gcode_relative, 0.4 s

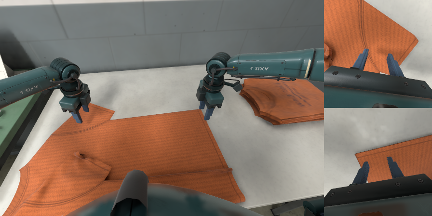R 492 -243 867, 0 1 -100, -100 0 0, 49. L 556 243 860, 4 13 -99, 97 -25 1, 50. Base. Head -9 46. Camera 109 -12 1314, 69 -10 -72, -15 -99 0

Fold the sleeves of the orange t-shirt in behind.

T1 G91 G1 X27.7 Y0.1 Z16.7
T2 G91 G1 X42.1 Y4.3 Z17.1 A5.1 B-0.9 C-8.8 S49.9
